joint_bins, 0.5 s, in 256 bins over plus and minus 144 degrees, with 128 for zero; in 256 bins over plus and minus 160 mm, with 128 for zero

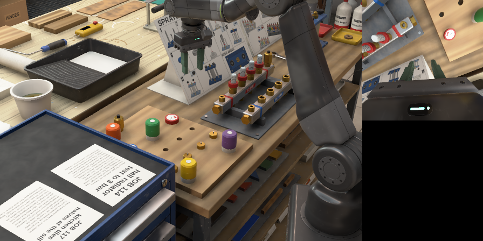R joints 33 40 61 -1 79 14, 514 -370 152, 0 -1 -100, 72 69 -1, 45. Torso joints 408. Base. Camera 230 1045 846, 19 -83 -53, -97 -22 0

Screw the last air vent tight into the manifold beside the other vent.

120 130 126 128 128 94 105 128 128 128 128
